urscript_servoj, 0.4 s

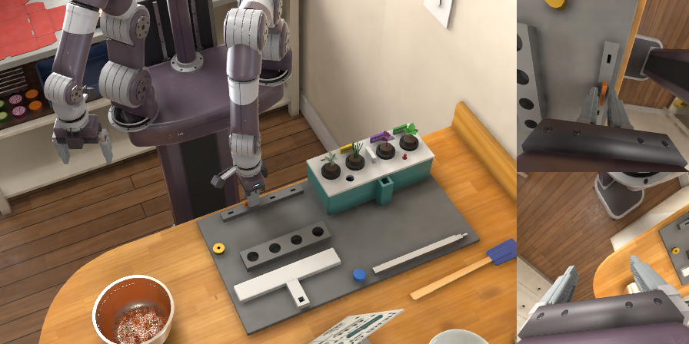R joints 50 -19 15 139 0 44 -25, 182 -335 261, 0 0 -100, 42 91 0, 94. L joints -33 22 37 109 -2 13 125, 315 24 61, 0 1 -100, -100 0 0, 21. Torso joints 829. Base. Camera 1378 -324 1519, -60 21 -77, 38 92 -5
servoj([0.8721, -0.3306, 0.2694, 2.4237, -0.0012, 0.7742, -0.4393]) # right
rq_move(0) # right
servoj([-0.5789, 0.3799, 0.6489, 1.8966, -0.0361, 0.2251, 2.1852]) # left
rq_move(199) # left
set_torso([0.829])
set_base([0.000, 0.000, 0.0000])

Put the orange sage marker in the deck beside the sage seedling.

servoj([-0.5713, 0.4106, 0.6656, 1.8825, 0.0054, 0.1846, 2.1458]) # left
